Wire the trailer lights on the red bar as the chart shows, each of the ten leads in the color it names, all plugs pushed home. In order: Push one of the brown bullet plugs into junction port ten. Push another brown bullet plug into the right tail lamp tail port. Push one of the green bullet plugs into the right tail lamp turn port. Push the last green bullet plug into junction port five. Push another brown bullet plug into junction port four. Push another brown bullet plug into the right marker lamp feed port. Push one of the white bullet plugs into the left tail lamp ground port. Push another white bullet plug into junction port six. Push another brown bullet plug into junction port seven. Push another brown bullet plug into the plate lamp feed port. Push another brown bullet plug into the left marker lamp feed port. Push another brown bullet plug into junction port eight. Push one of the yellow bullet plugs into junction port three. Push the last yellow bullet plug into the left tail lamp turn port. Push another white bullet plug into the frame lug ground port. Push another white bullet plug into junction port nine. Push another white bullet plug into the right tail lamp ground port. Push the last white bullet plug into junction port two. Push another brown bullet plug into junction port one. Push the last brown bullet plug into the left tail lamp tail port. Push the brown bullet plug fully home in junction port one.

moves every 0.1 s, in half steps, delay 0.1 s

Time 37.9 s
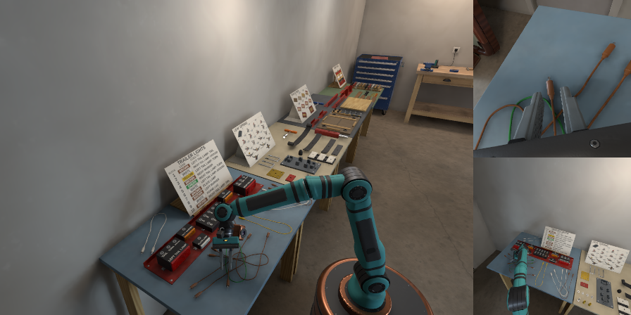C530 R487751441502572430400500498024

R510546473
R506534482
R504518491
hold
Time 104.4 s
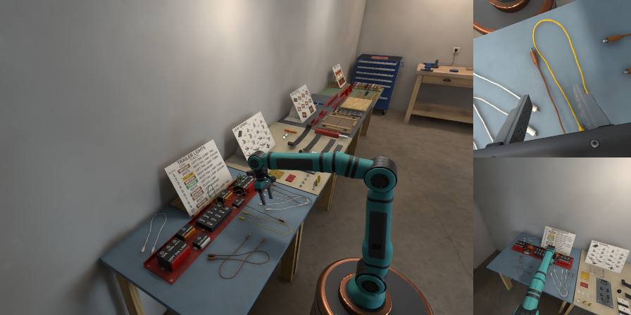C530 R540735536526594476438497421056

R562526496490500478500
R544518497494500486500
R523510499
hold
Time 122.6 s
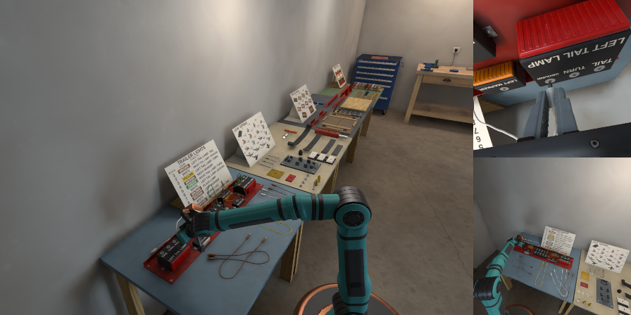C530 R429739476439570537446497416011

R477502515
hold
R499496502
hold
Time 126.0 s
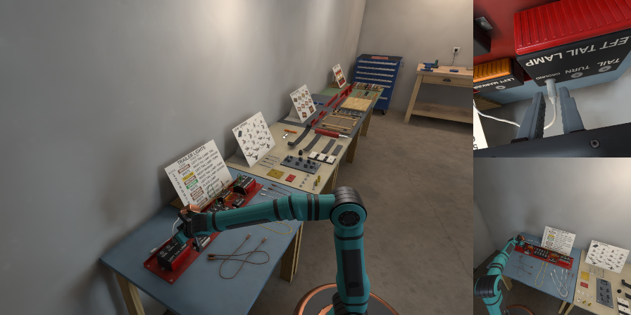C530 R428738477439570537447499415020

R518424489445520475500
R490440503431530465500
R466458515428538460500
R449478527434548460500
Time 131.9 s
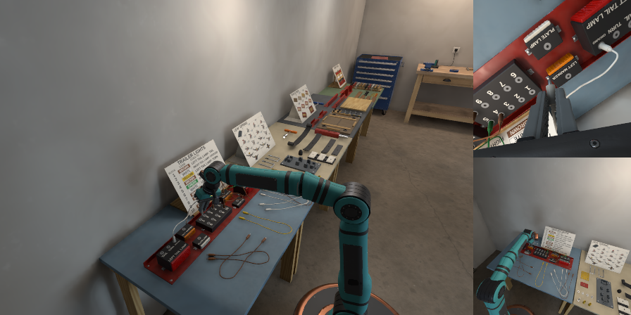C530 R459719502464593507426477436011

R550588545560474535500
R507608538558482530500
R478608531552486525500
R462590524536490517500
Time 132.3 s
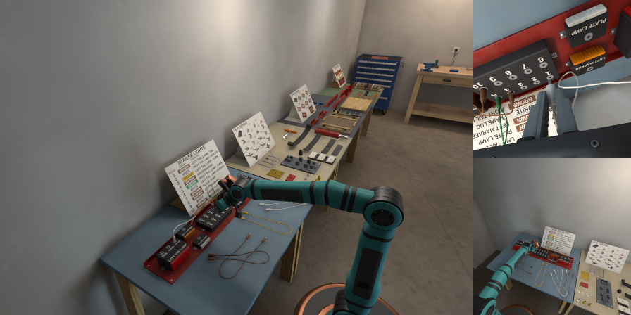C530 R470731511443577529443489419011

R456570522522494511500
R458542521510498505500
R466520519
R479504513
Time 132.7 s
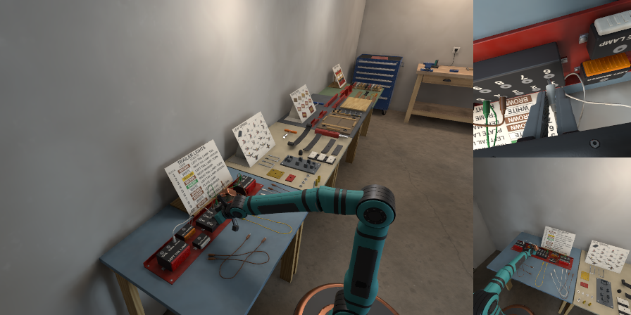C530 R463745515436566539447499415011

hold
hold
hold
R502500499
R502502499502498499500
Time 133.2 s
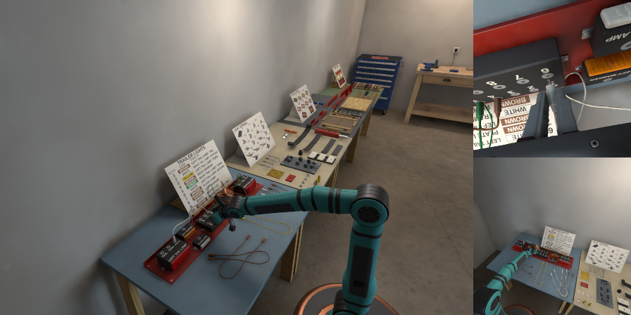C530 R460746517436566540447499415011

R502504499
R502506499
R502510499
R502512499
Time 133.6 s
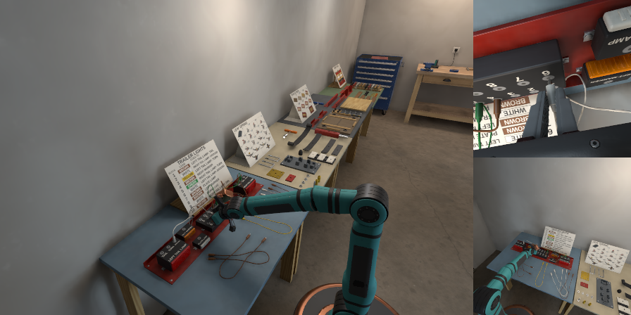C530 R460747517436566540448500415011

R501516497
R501518497
R501520497
R501520497
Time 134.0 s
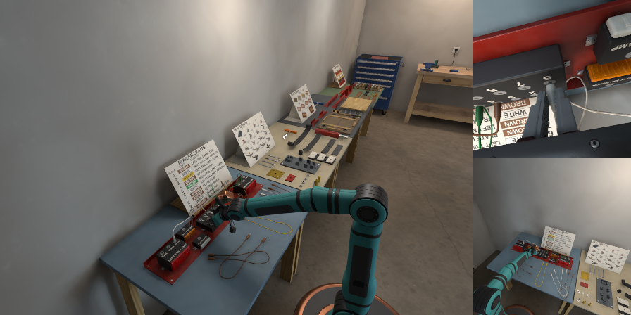C530 R460749517435564540448500415011

hold
hold
R501504497
R501498497
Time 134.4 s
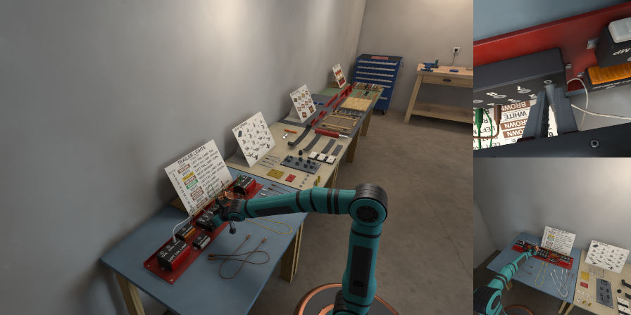C530 R460750517435564540448500415011

R501496497
hold
hold
R501496497500500500510
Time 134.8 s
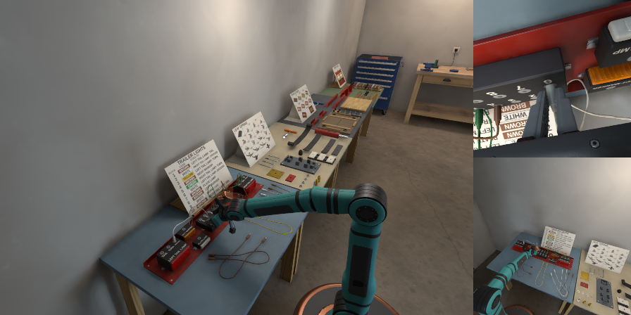C530 R460750517436565540448500415011

R501496497500500500509
hold
hold
R504494499
R514480491
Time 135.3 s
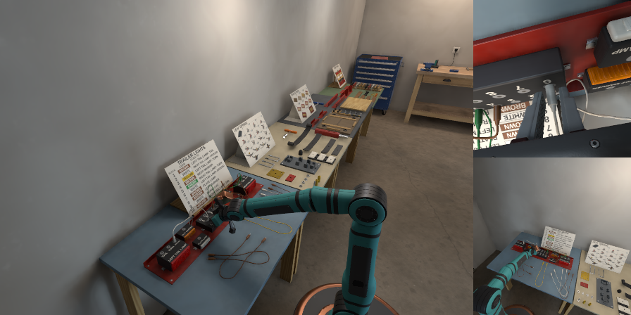C530 R460750517436566540448500415020

R525462486
R540442474502498493500
R547436470504494480500
R549438469507486458500
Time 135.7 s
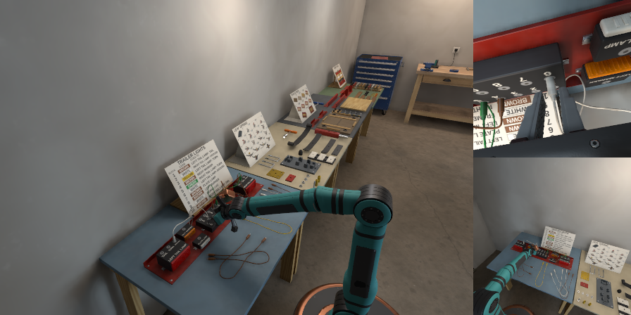C530 R464745515436566540448501415020

R549448469508478436500
R548458469506468424500
R550464467501460421500
R553470464498450423500
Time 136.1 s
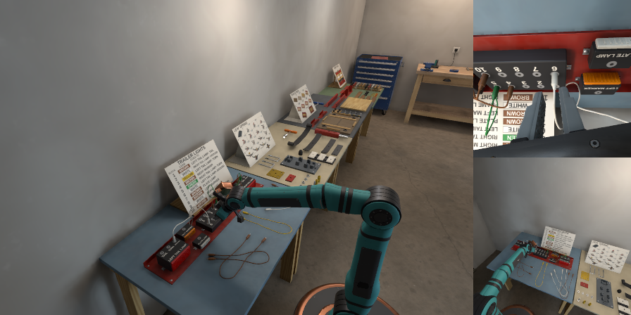C530 R472735510456582537462520410020

R556476464496444428503
R559484461499436437500
R562490458502430445500
R564500455510428449500
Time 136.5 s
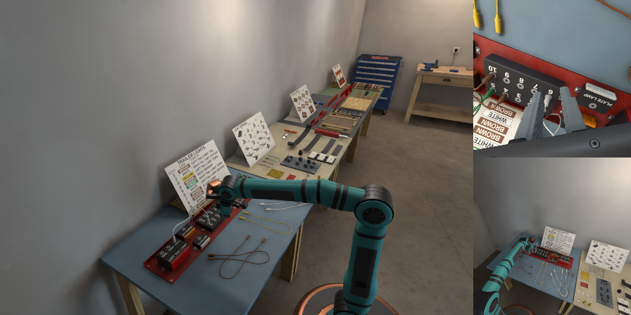C530 R481731504485595527504528404023

R563508457518428449500
R560518460526434446500
R556524463530440444500
R550530468531450442500
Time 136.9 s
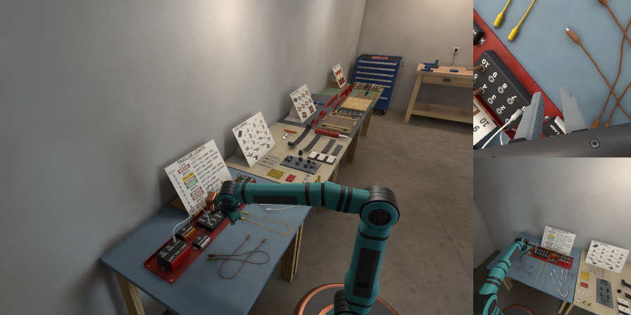C530 R492732496502594533553527419023

R543530470530458440500
R535530477524470443500
R530530480519478448500
R525526483513486460500
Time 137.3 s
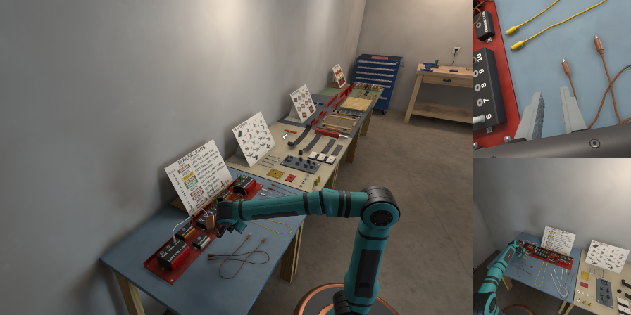C530 R500738491522582553580516443023

R522522485507490469500
R513512490502494482500
R507506496
R504500499500500497500
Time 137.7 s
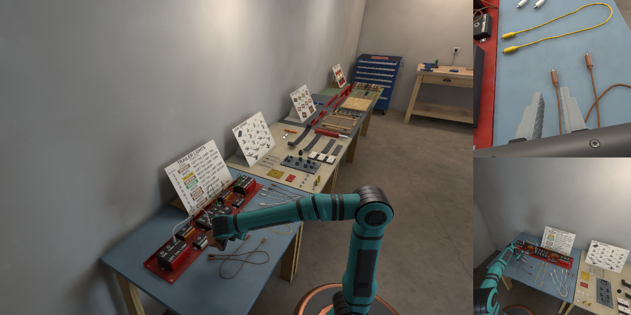C530 R504742488534572560586501450023

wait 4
R501498501
hold
hold
hold
R507510510
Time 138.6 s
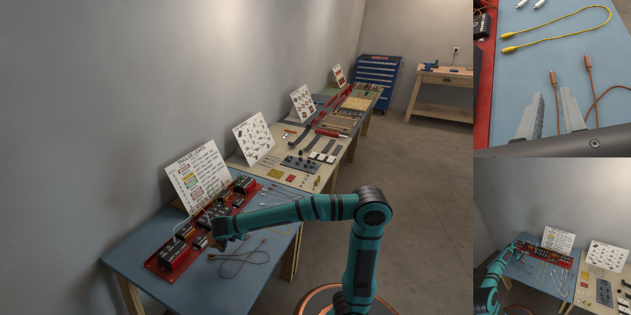C530 R504742488535572560586500450023

R514522520
R521538532
R526548539
R526554542
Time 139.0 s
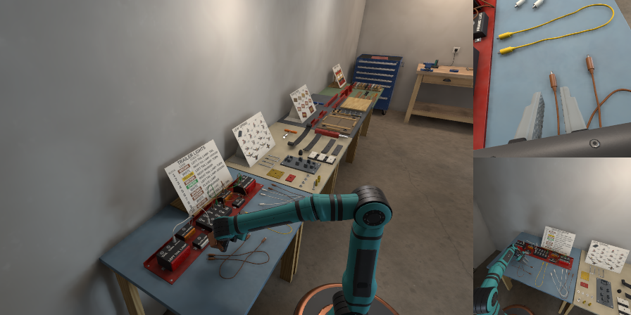C530 R506746492535572560586500450023

R526554542
R521550535
R519544527
R511534517
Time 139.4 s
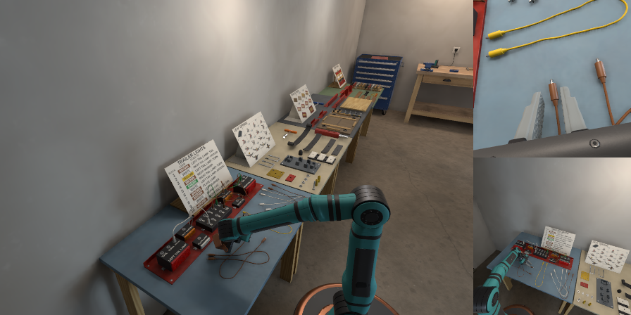C530 R510756499535572560586500450023

R507524510
R504512504
R504504501
R503500500500500500477
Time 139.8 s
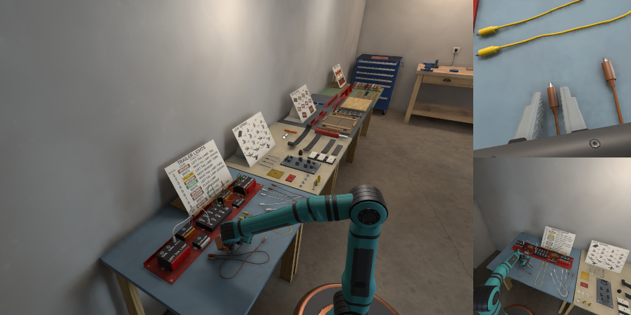C530 R511761501535572560586500450023

hold
hold
hold
hold
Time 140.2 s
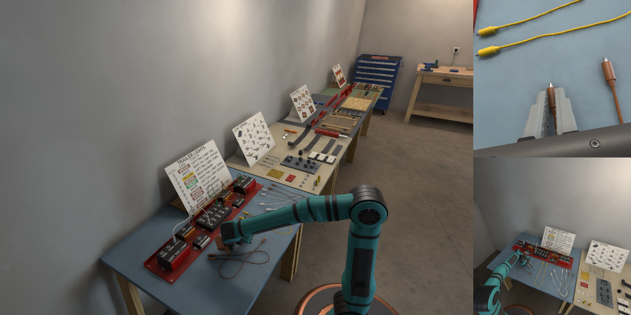C530 R511761501535572560586500450010

hold
R501478499
R501456496499502504500
R497430494496508521500
R494420494490516541500
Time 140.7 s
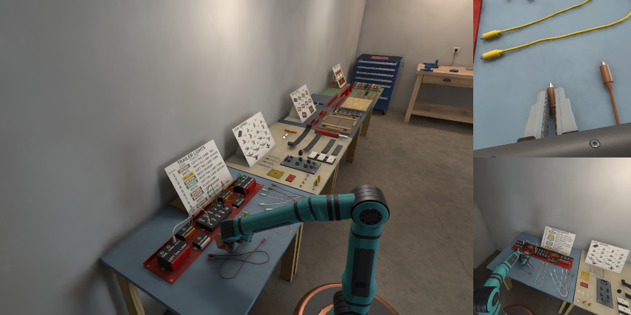C530 R511757501534573559586501449010

R487416496480526559500
R477416500471536567500
R464420509466546567500
R452428516465554563500
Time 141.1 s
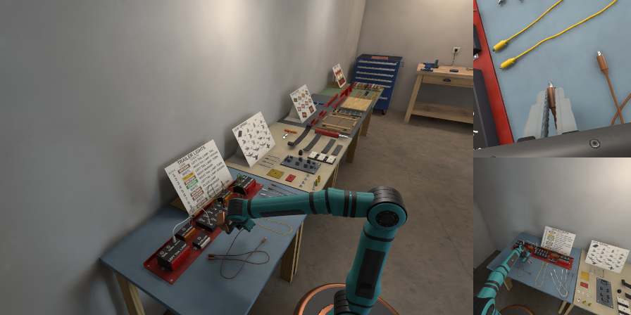C530 R508743501515588544571521433010

R439444527469562556500
R430458536476568552500
R423474544483572551500
R420486545491574549500
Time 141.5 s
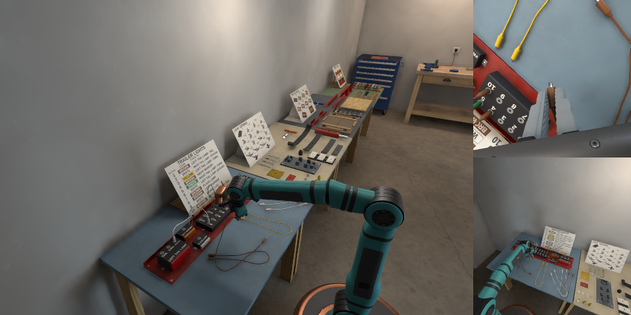C530 R497733506496597525531525408010

R421498544498570557500
R425512544504566563500
R430526540503556572500
R439538536503548576500
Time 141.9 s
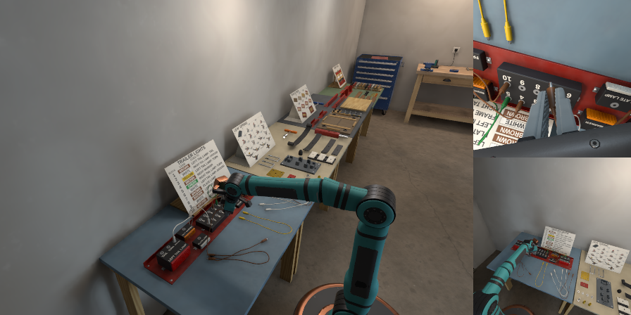C530 R483734514474592529481525405010

R449548528499538575500
R456552525496528570500
R458548524495518551500
R456540527496510531500
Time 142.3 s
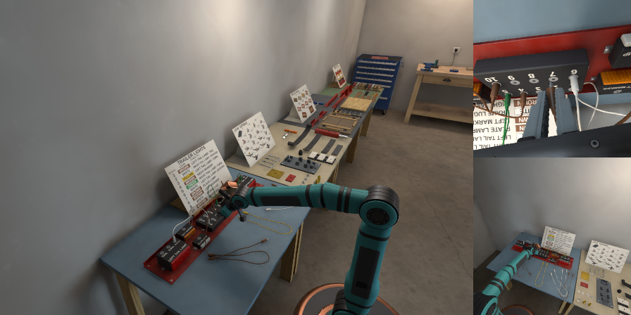C530 R473742520445575537452508413010

R457526524497504516500
R466514519
R480500510
hold
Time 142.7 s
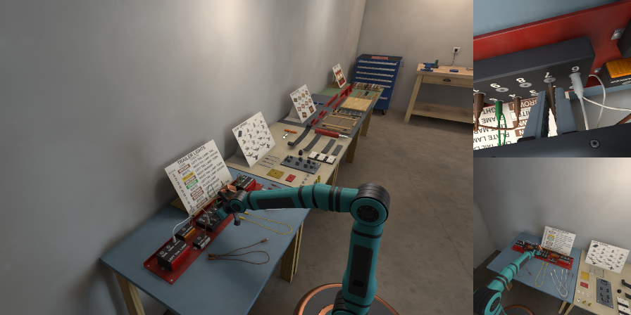C530 R466747524439570537449501414010

R500496500
hold
hold
R503500497500502500500
R503500497498504501500
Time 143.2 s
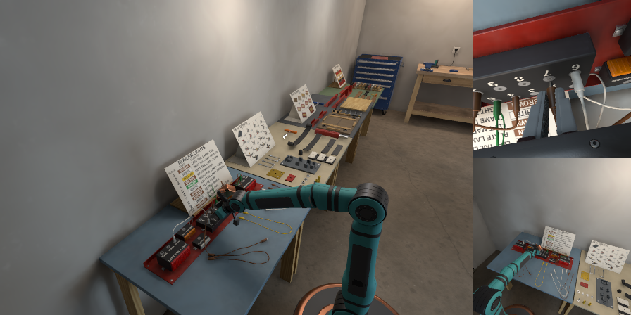C530 R465747525439570537449501414010

R502504499
R502506499
R502510499
R501512497
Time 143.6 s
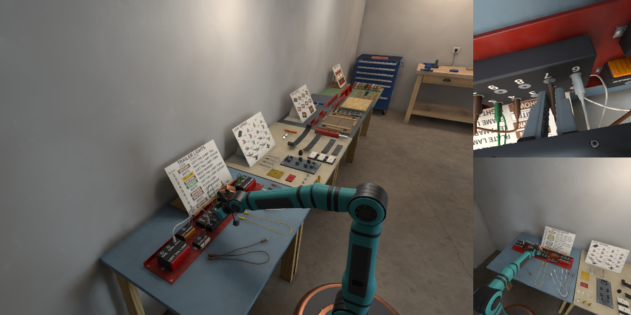C530 R465748525439570538447500415010

R503516497498500501500
R503520497
R501520497
R501522497
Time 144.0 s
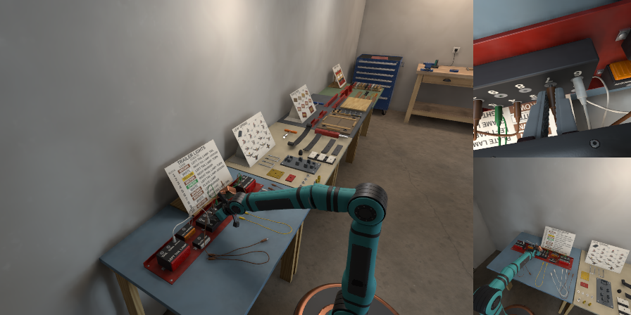C530 R465750525438569538447499415010

hold
hold
R501506497
R501498497
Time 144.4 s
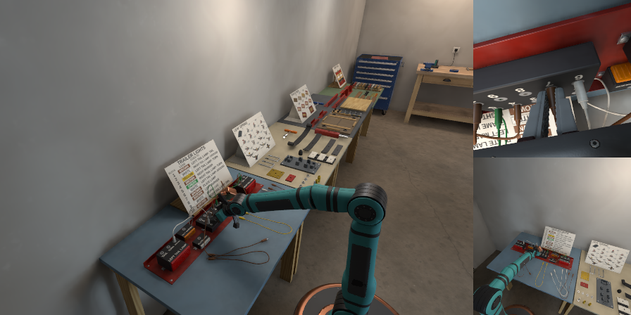C530 R465751525438568538447500415010

R501496497
hold
hold
hold
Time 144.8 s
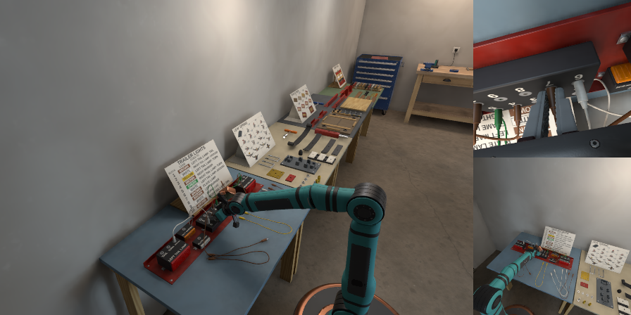C530 R465751525439570538447500415010

R503496497500500500510
hold
hold
hold
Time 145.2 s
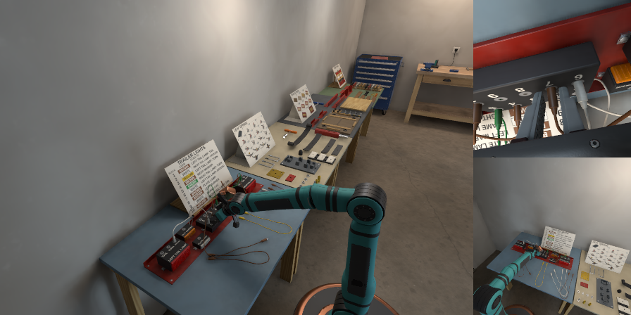C530 R465751525439570538447500415020

R503492497
R514476491
R526458483502500499500
R542438474504498492500
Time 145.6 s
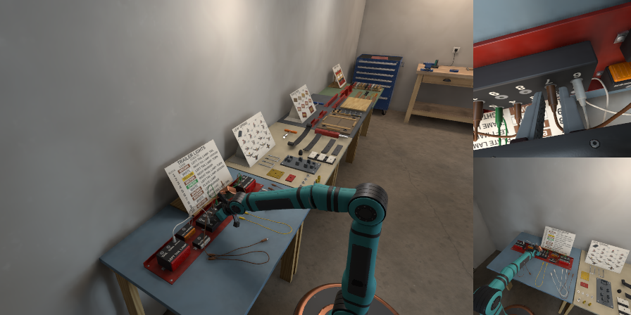C530 R466749524439570538447500415020

R550430466506492479500
R557430461507484456500
R562440457504476436500
R567452454502468425500
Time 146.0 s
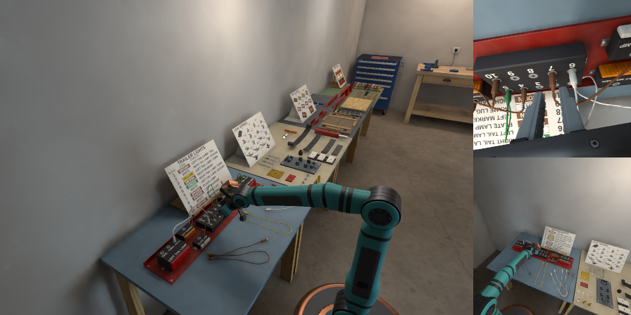C530 R475737518449578537453511412020

R570462452498458424508
R572472447496450429500
R577482444495442433515
R581490440498436442500
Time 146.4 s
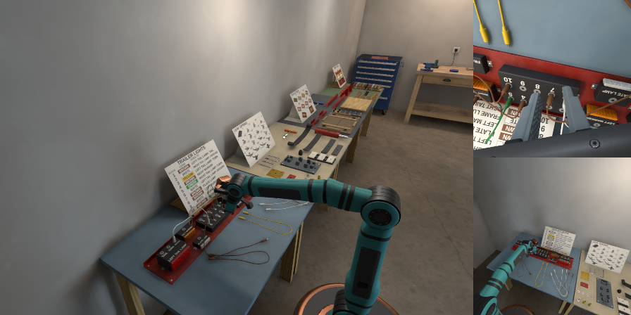C530 R487731510479594528486525404035

R581496437502432448508
R583504437511430450500
R578512438517432449507
R577518441524438446500
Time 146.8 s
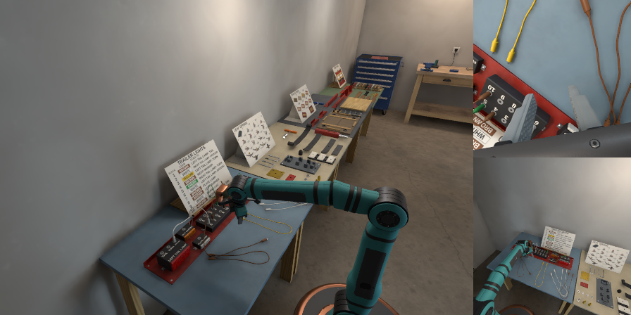C530 R501731499499596527534526410050

R572524447527446442506
R566528451525454438500
R558532456524464438500
R551532463520474443500
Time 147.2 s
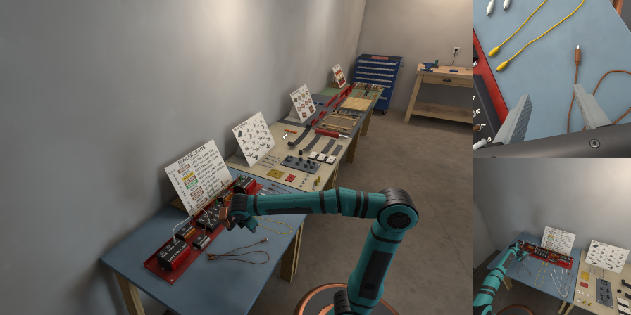C530 R514736490520587545569520431056

R543530469514480450500
R534526475508486461500
R529522480504492471500
R516514488502496483500
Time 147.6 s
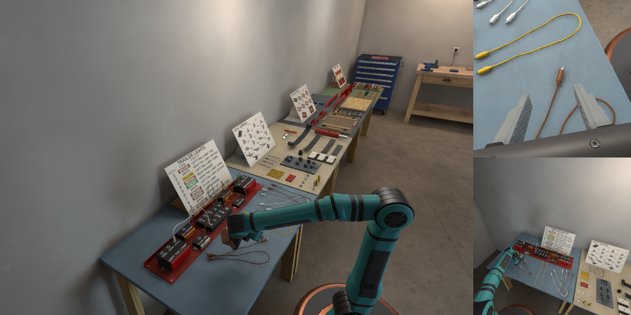C530 R521741485537574556581504441056

R510506495
hold
hold
R508510509499510502487
R513522519499520502474
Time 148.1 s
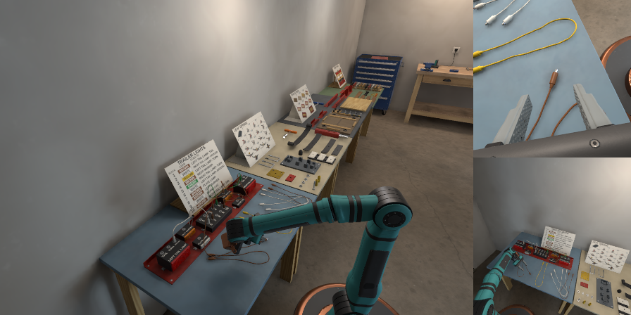C530 R522743484540572557582500442056

R522536530499534502500
R525542536499546502493
R529548539500552500500
R529550539501552498500
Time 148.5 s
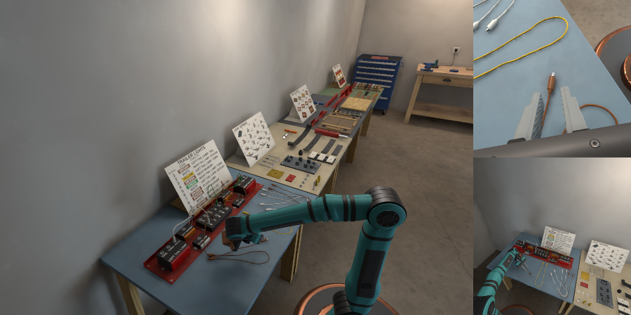C530 R525748488549573548570500428024

R527550532501538498500
R523548525501524498500
R518538516
R514528510
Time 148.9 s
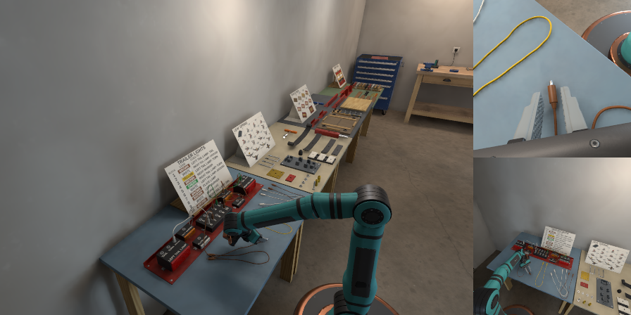C530 R530757494560572534549500413024

R509516504
R504506499501500502476
R502500499
R502500499500500500500
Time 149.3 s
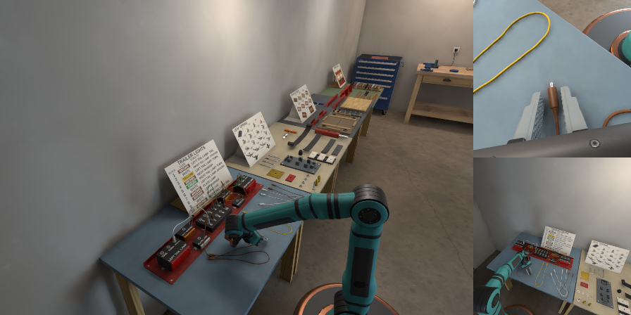C530 R531761496561572533548500412024

hold
hold
hold
R500478500
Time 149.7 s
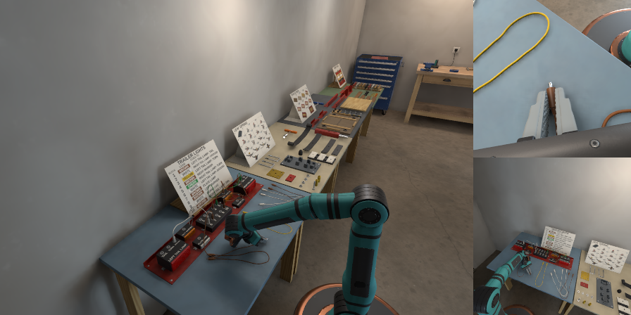C530 R531761495561572533548500412010

R497454497501500504500
R487426495502502519500
R478414490501506537500
R458410487498512557500
